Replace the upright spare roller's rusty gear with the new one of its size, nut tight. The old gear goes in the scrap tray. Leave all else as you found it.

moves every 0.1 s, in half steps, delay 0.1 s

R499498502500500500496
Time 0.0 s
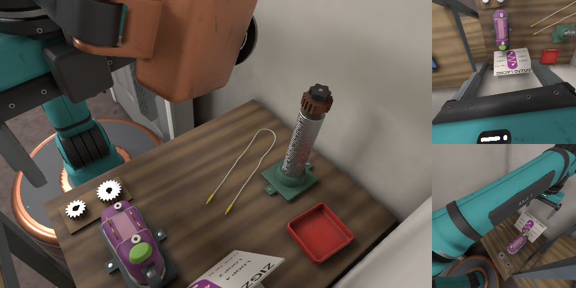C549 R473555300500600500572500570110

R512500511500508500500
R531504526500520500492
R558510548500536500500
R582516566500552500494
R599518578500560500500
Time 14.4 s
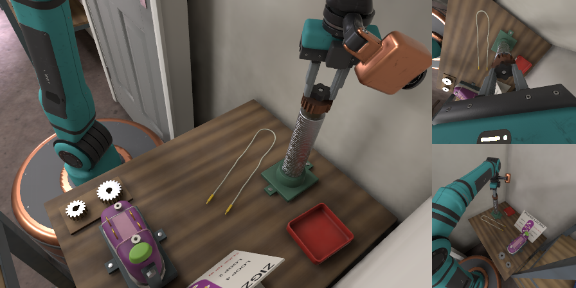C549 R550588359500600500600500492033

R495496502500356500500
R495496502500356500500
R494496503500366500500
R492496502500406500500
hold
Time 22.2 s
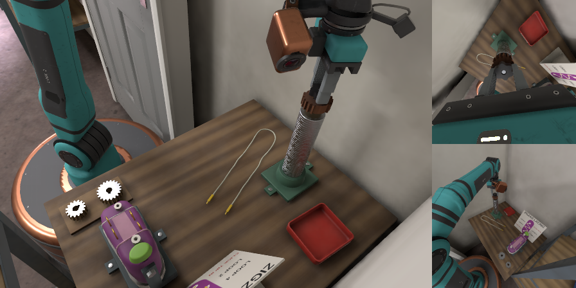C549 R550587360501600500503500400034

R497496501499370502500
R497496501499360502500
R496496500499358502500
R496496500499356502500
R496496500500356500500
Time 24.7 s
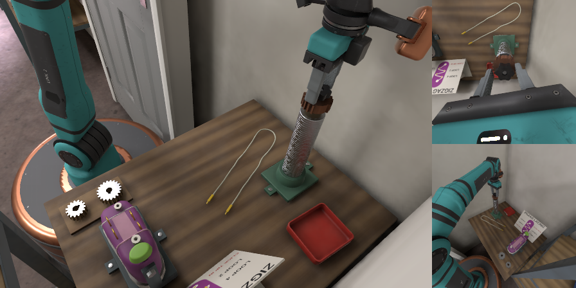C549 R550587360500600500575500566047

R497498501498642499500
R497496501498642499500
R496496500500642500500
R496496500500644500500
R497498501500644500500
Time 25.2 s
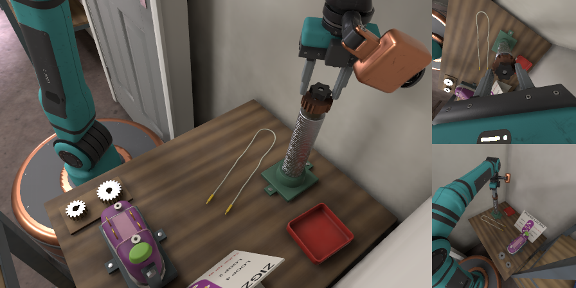C549 R550587360500600500595500470047

R497498501500644500500
R497498501500642500500
R498498499500642500500
R498496499500614500500
R498496499502570501460
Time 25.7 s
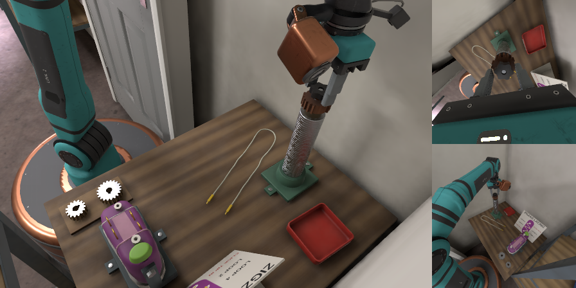C549 R550587360501600500523499403047

R497496501502530501460
R497498501502508501461
hold
R497498501500498500500
R496498500500470500500
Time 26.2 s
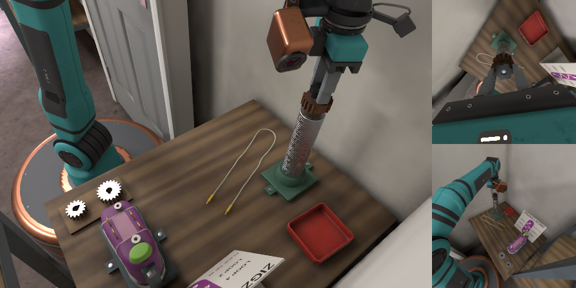C549 R550587360500600500502500400037

R496498500500426500500
R496498500500386500500
R496498500500366500500
R497498501500358500500
R497498501500356500500
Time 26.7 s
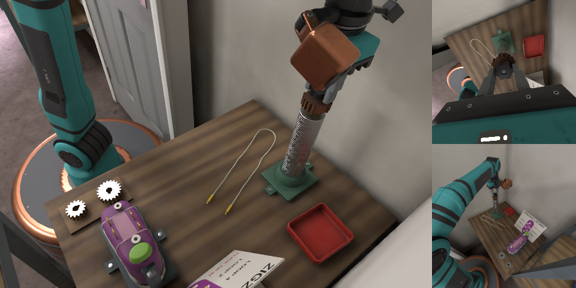C549 R550587360500600500560500420037

R496498500499356502500
R495498502499356502500
R495498502500356500500
R495498502500356500500
R495498502500356500500
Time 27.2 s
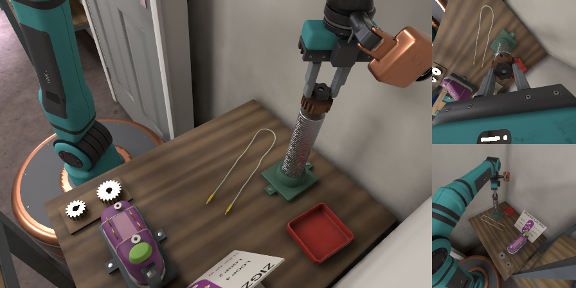C549 R550587359500600500599500511037

R495498502500356500500
R493498501500364500500
R493498501499402502500
hold
R493498501499480502500
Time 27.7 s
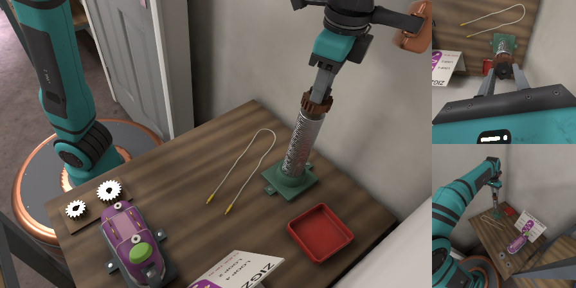C549 R550587360501600500552500585037

hold
hold
hold
R493498501499500502510
hold
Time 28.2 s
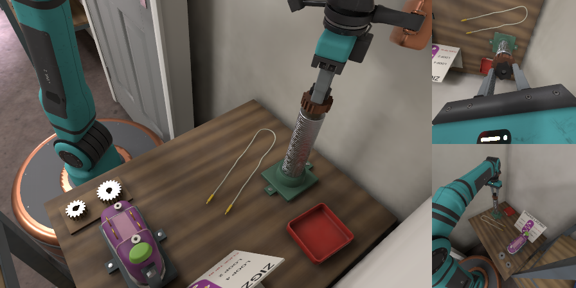C549 R550587360501600500548500588038

hold
R497498501
R497498501500524500500
R496496500500566500500
R496496500501606498500
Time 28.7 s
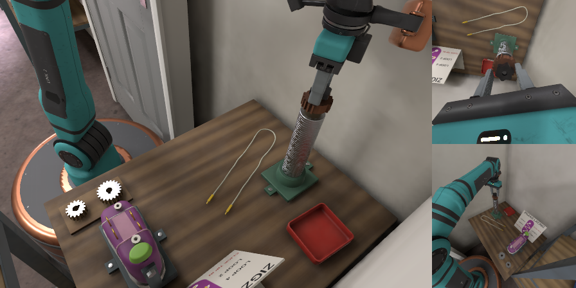C549 R550587360500600500554500584047

R497496501500628500500
R497498501500636500500
R497498501500638500500
R498498499500640500500
R497496501500638500500
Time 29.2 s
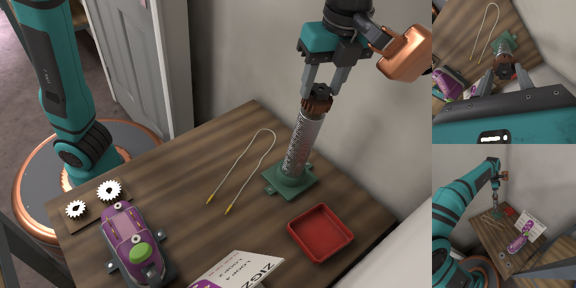C549 R550587360500600500600500508047

R498496499500638500500
R497498501500638500500
R497498501500638500500
R497498501499638502500
R497496501499638502500
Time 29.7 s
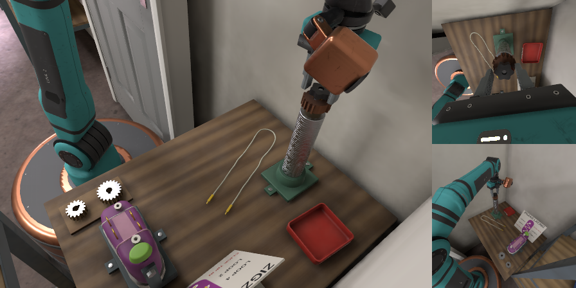C549 R550587360501600500560500420047

R498496499500622500500
R497498498500580500500
R496498500500540500460
R497498501502512501460
R497496501502502501462
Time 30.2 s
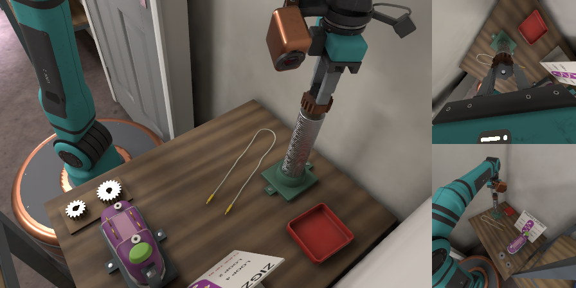C549 R550587360500600499499499400034

hold
R498496499500482500500
R498496499500442500500
R498496499500400500500
R497496501500374500500
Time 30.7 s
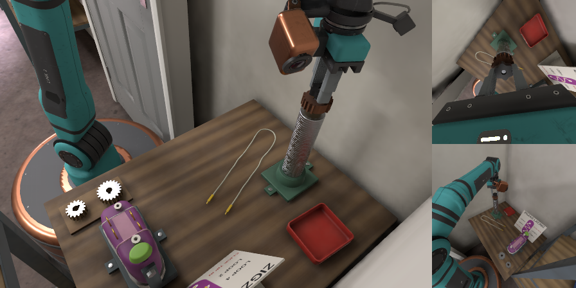C549 R550587360500600500516500401034

R497496501500364500500
R497496501500362500500
R497496501500362500500
R496496500500362500500
R495496502500362500500
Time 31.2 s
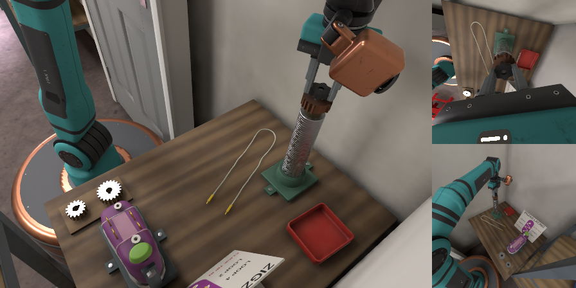C549 R550587359500600500591500458034

R495496502500362500500
R495496502500362500500
R495496502500362500500
R495496502500362500500
R492496502500372500500
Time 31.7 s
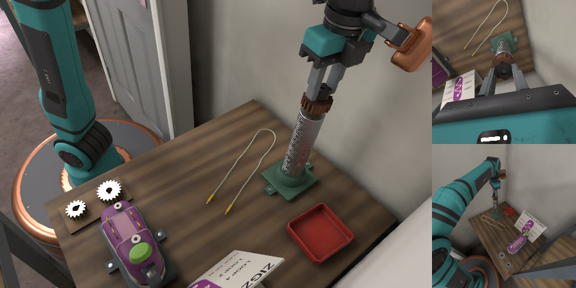C549 R550587359500600500584500554034

R492496502500410500500
hold
hold
R493496501499496502500
hold
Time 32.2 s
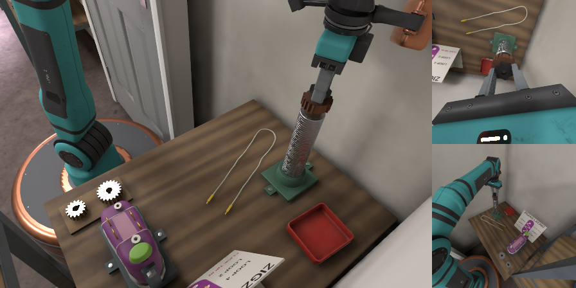C549 R550587360501600500549500587034

hold
R493496501500500500513
hold
R493498501
hold
